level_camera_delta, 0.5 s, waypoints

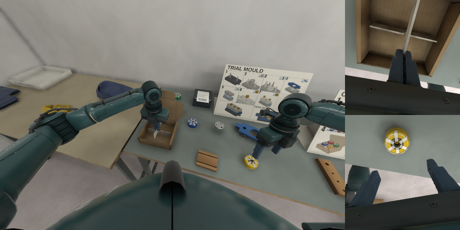R 362 422 205, 5 97 -22, 97 0 22, 80. L -75 445 346, 0 100 0, 97 0 -25, 2. Base. Head 0 46. Camera 534, 0 72 70, 100 0 0

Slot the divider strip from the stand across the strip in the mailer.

R500500500 L501520501500500500501 B500500500
